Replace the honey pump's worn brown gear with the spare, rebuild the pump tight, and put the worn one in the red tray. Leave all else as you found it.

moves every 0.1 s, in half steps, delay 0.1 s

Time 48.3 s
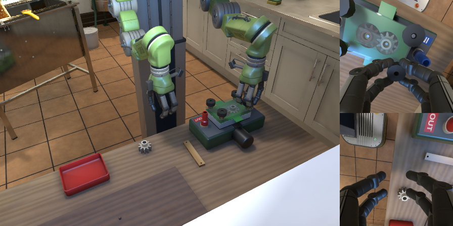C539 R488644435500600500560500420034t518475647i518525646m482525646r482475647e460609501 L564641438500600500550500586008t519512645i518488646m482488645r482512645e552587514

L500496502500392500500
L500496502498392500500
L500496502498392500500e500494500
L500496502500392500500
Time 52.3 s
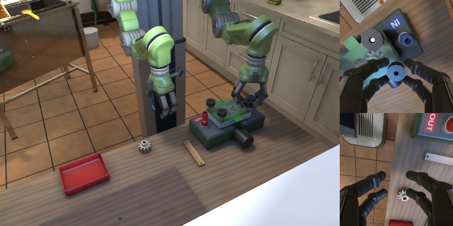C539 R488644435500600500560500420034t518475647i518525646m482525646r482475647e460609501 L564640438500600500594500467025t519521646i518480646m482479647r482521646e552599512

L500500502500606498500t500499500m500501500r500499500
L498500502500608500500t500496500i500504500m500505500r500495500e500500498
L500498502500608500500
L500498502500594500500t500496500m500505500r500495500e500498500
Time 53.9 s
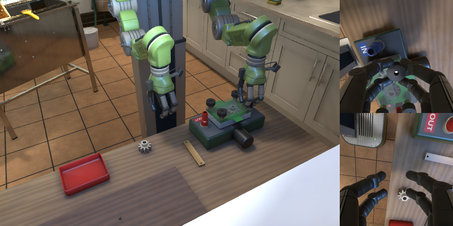C539 R488644435500600500560500420034t518475647i518525646m482525646r482475647e460608501 L564640438500600500535500406009t519513645i518488645m482487646r482511645e552598512

L500496502500392500500
L500498502500392500500
L500498502500392500500
L500496502498392500500
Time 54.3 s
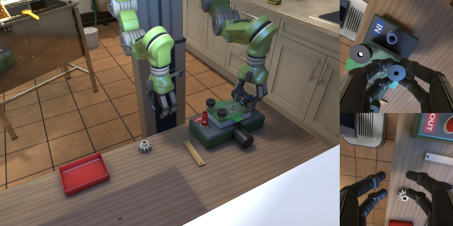C539 R488644435500600500560500420034t518475647i518525646m482525646r482475647e460608501 L564640438500600500591500460009t519513645i518488645m482487646r482511645e552594513

L500496502498392500500
L500498502500394502500
L500498502500394502500
L500496502500392500500
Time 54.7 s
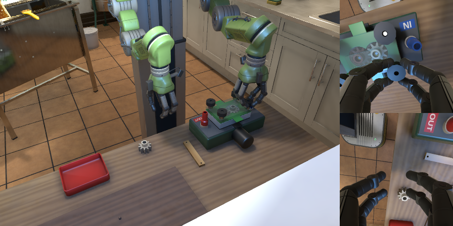C539 R488644435500600500560500420034t518475647i518525646m482525646r482475647e460608501 L564640438500600500593500538009t519513645i518488645m482488646r482511645e552589514

L500496502500392500500
L498498502500392500500
L500496502498392500500
L500496502498392500500e500490500
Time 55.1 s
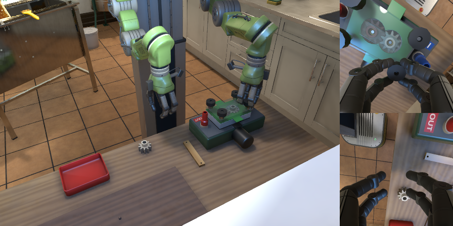C539 R488644435500600500560500420034t518475647i518525646m482525646r482475647e460608501 L564640438500600500537500593009t519513645i518488645m482488646r482511645e551585515

L498498502500392502500
L498496502500394502500e502492498
L498496502500394500500
L498496502500392500500e500498498
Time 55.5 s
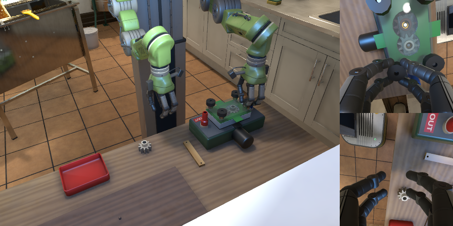C539 R488644435500600500560500420034t518475647i518525646m482525646r482475647e460609501 L564640438500600500459500591009t519513645i518488645m482488646r482511645e551583515

L498496502498392500500
Re500498498 L498496502498392500500e500504498
L498498500500392500500
L500498500500392500500
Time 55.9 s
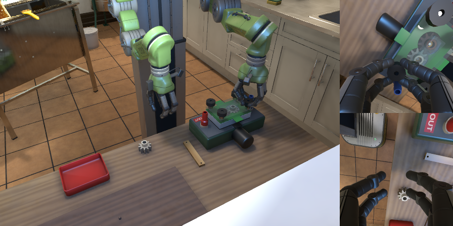C539 R488644435500600500560500420034t518475647i518525646m482525646r482475647e460608501 L564640438500600500406500533009t519513645i518488645m482488646r482511645e551583515

L500496500500392500500t499494498i501506498r501493498
L500496500500404500500t500497499i500503499m500505498r500497499
L500498500498424500500t500501500i500499500m500499500r500501500
L500498500498452500500
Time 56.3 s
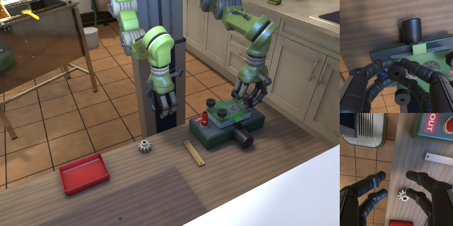C539 R488644435500600500560500420034t518475647i518525646m482525646r482475647e460608501 L564640438500600500408500461010t519514646i518488645m482487646r482511645e551579515

Lt500502500i500498500m500499500r500502500
L500498502500496500500t500502500i500498500m500498500r500503500
Lt500504500i500496500m500497500r500505500
Lt500503500i500496500m500496500
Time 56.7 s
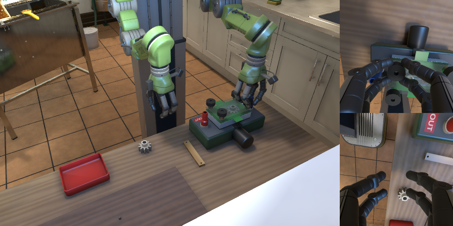C539 R488644435500600500560500420034t518475647i518525646m482525646r482475647e460608501 L564640438500600500415500447014t519516646i518486645m482484646r482514645e551578515

L500498502500516500500t500501500r500504500e500508498
L500498502500542500500t500501500i500498500m500497500
L500500504500568500500i500497501r500503501
L500500502500590500500t500502501m500498500r500503501
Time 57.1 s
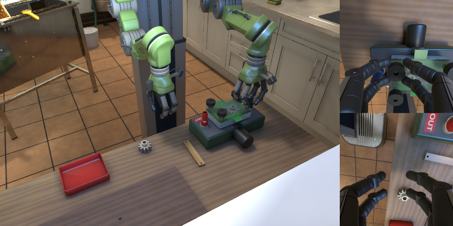C539 R488644435500600500560500420034t518475647i518525646m482525646r482475647e460608501 L564640438500600500406500466020t519519646i518482645m482481646r482518645e551580515

L498500502500604500500
L500498502500608500500i500498501
L500500502500608500500
L500500504500610498500t499501500i500499500
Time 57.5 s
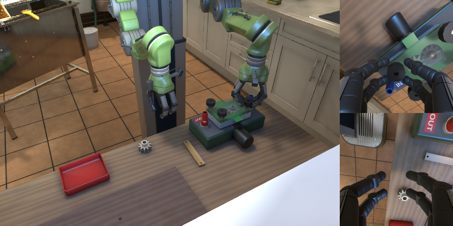C539 R488644435500600500560500420034t518475647i518525646m482525646r482475647e460608501 L564640438500600500409500541024t519520647i518480647m482479646r482520646e552583514

L498498502500610498500
L498498502500608500500
L500498502500608500500
L500498502500608500500
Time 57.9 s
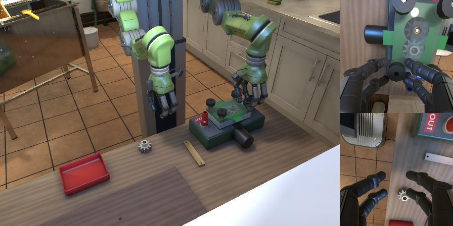C539 R488644435500600500560500420034t518475647i518525646m482525646r482475647e460608501 L564640438500600500467500595026t518521647i518479646m482479646r482520646e551587514

L500500502500608500500
L500500502500608500500
L500498504500608500500
L500498504500608500500
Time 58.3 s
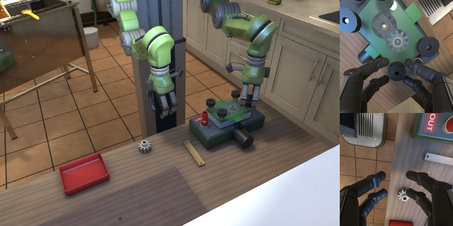C539 R488644435500600500560500420034t518475647i518525646m482525646r482475647e460608501 L564640438500600500546500589026t518521647i518479646m482479646r482520646e552590514

L500500502500610500500
L500500502500608498500
L500498502500608498500
L498498502500608500500
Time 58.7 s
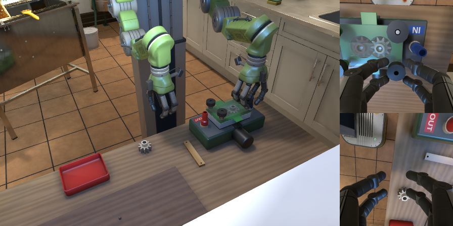C539 R488644435500600500560500420034t518475647i518525646m482525646r482475647e460608501 L564640438500600500596500527026t518521647i518479646m482479646r482520646e552594513

L498498502500608500500
L500498502500608500500
L500498502500608500500
L500500502498608500500
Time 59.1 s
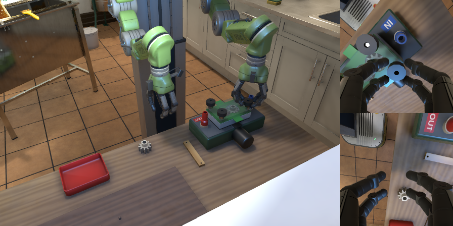C539 R488644435500600500560500420034t518475647i518525646m482525646r482475647e460608501 L564640438500600500586500449026t518521647i518479646m482479646r482520646e552597512

L500500502498608500500t500495500i500505500m500505500r500496500
L500498502500608498500
L500498502500598498500t500495500e500502498
L498498502500582500500t500495500i500505500m500505500r500496500
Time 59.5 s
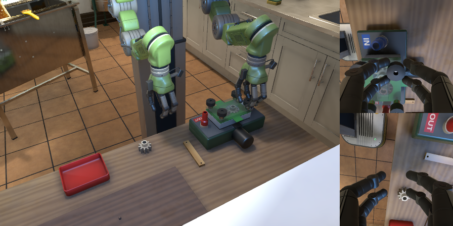C539 R488644435500600500560500420034t518475647i518525646m482525646r482475647e460608501 L564640438500600500523500403018t518517647i518483646m482483646r482517646e552599511

L500500504500556500500t500499500i500501500m500501500r500500501
Lt500497498i500506498m500505498r500495498
L500498502500506500500t500492497i500512496m500511496r500489496
Lt500494498i500508497m500507497r500492497
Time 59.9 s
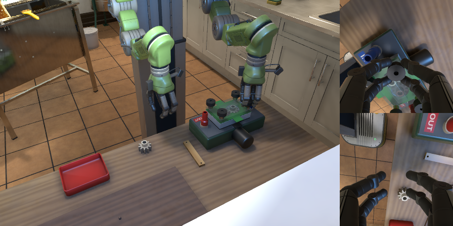C539 R488644435500600500560500420034t518475647i518525646m482525646r482475647e460608501 L564640438500600500490500401013t518514646i518486646m482486646r482515646e552600511

Li500507497m500508497r500493498
L500498502498484500500t500495498i500507497
L500498502498460500500
L500498502500434500500r500494498
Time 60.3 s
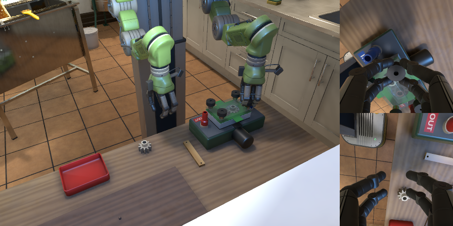C539 R488644435500600500560500420034t518475647i518525646m482525646r482475647e460608501 L564640438500600499498499400008t519512646i518488645m482487646r482512645e552599512

L500498502500412500500
L500498502500400500500
L500498502500396500500t500495498i500508497m500509497r500493497
L498498502500396500500t500494498i500510497m500511497r500492497
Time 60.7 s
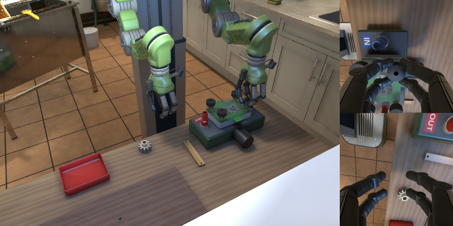C539 R488644435500600500560500420034t518475647i518525646m482525646r482475647e460608501 L564640438500600500560500420008t519512645i518488645m482487646r482512645e552596513

L498496502500396502500t500493498i500511496m500512496r500490496
L500496502500396502500
L500498502500396500500t499493497i500511496m500511495r500489496
L500498502500396500500i500510496m500511496r500490497
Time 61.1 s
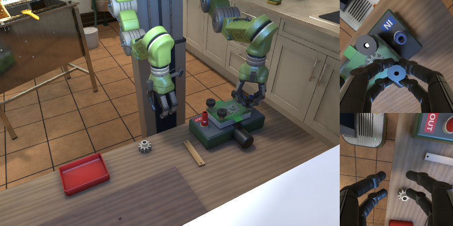C539 R488644435500600500560500420034t518475647i518525646m482525646r482475647e460608501 L564640438500600500599500486005t519510646i518489645m482489646r482511645e552591514

L500498502500396500500t499495498i500508497m500509497r500492497e500488500
L500498502500396500500t500496499i500507498m500507498r500494498
L500498502500396500500t500497499i500505498m500506498r500495498
L500498502500396502500t500498499i500504499m500505498r500496499
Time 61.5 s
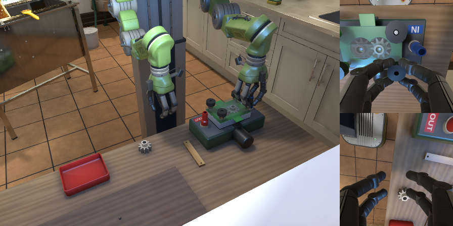C539 R488644435500600500560500420034t518475647i518525646m482525646r482475647e460608501 L564640438500600500581500559006t519511646i518489646m482488646r482512646e551588514

L500498502500396502500t499499500i500503499m500503499r500497500
L500498502500396500500i500502499r500498499
L500498502500396500500t499499499m500502499r500498499
L500498502498396500500t500499499i500501499r500498499e500496500
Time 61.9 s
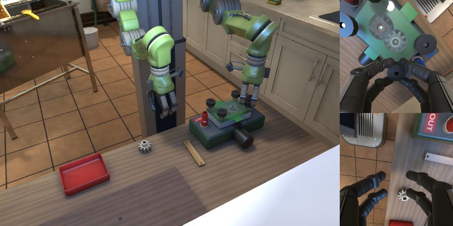C539 R488644435500600500560500420034t518475647i518525646m482525646r482475647e460608501 L564640438500600500516500599007t519512646i518488646m482488646r482512646e551583514

L500498502498394500500i500501500m500501500r500499500e500502500
L500498502500396500500m500502500r500498500e500504498
L500498502500396502500t499496499i500506498m500507498r500493498
Re500498498 L498498502500404500500t499497499i500505498m500505498r500494498e500502500
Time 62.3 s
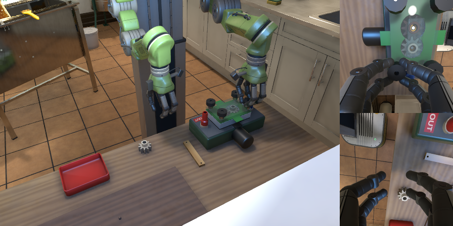C539 R488644435500600500560500420034t518475647i518525646m482525646r482475647e460609501 L564640438500600500442500581008t519512646i518488646m482488647r482513646e551583514

L498500502500420500500t499502500i500499499m500499499r500500499
L500498502498448500500t500506500i500495500m500495500r500504500
L500498502498476500500t500512501i500488501m500488501r500512501
L500498502500494500500t500518501i500481501m500481501r500518501
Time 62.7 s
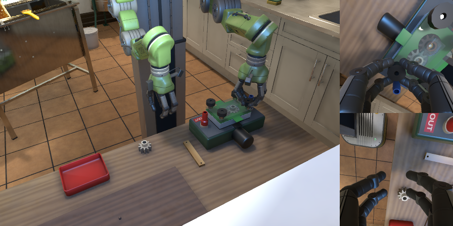C539 R488644435500600500560500420034t518475647i518525646m482525646r482475647e460608501 L564639438500600499410500543012t519515646i518487646m482487646r482514646e551583515

Lt499515500m500483500r500517500
Lt500507500i500492500m500492500r500508500
Lt500501500m500499500r500501500
L498500498t500498500i500501500
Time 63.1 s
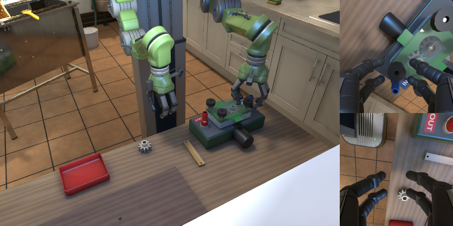C539 R488644435500600500560500420034t518475647i518525646m482525646r482475647e460608501 L564639438500600500409500542044t518530647i518470647m482470647r482530647e551583514

L493500490
L491500485
L491502485
L493502488
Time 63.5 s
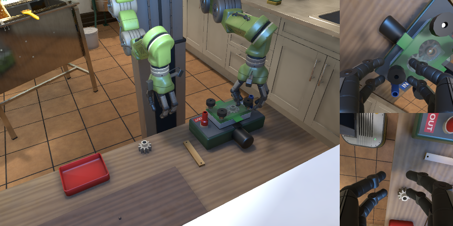C539 R488644435500600500560500420034t518475647i518525646m482525646r482475647e460608501 L563640436500600500409500542042t518529646i518471647m482471647r482529647e551582511

hold
hold
Lt500497500i500503500m500504500r500497500
L500498502t500492500i500505500m500506500r500495500
